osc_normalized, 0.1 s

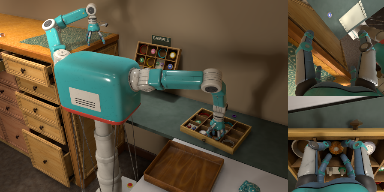R 262 -617 30, -2 1 -100, 86 52 -1, 39, tips 0 -26 123, 27 0 122, 0 27 123, -26 0 123. L 386 288 461, 0 0 -100, 0 -100 0, 126, tips 0 73 123, 73 0 123, 0 -73 123, -73 0 123. Base. Camera -1008 -799 1021, 77 40 -50, 45 -89 -2

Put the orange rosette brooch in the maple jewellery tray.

[0.007, 0.022, 0.117, 0.000, 0.000, 0.000, 0.38, 0.000, 0.000, 0.000, 0.000, 0.000, 0.000, 0.000, -0.007, 0.000, 0.013, 0.000, 0.000, 0.000, 0.000, 0.000, 0.000, 0.000, 0.000, -1.00, 0.000, 0.000, 0.000, 0.000, 0.000, 0.000, 0.000, 0.000, 0.000, 0.000, 0.000, 0.000, 0.000, 0.000, 0.000]
